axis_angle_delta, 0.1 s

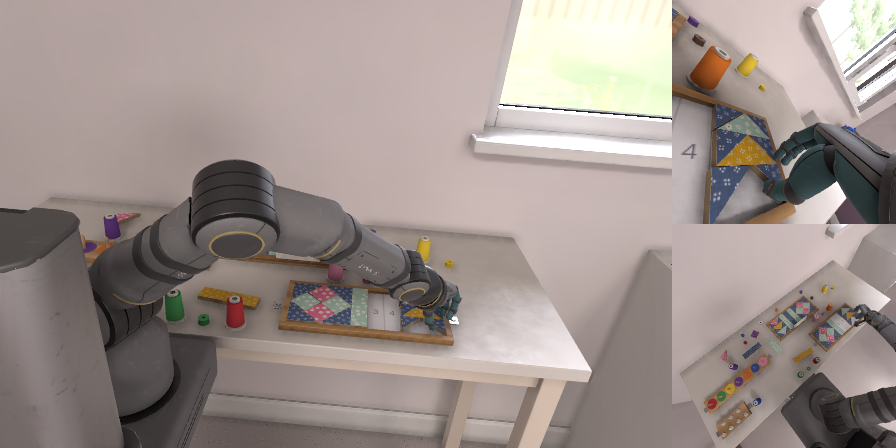R 273 -497 25, 15 -15 -98, 68 -70 22, 29, tips 12 18 104, 20 60 106, 6 60 106. Base. Camera -431 -306 567, 89 2 -46, 6 -100 7

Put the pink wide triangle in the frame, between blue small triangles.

position: 0.0 0.1 0.8; gripper: 2.9; thumb: 0.0 0.0 0.0; index: 0.0 0.0 0.0; middle: 0.0 0.0 0.0
base: 0.0 0.0 0.0
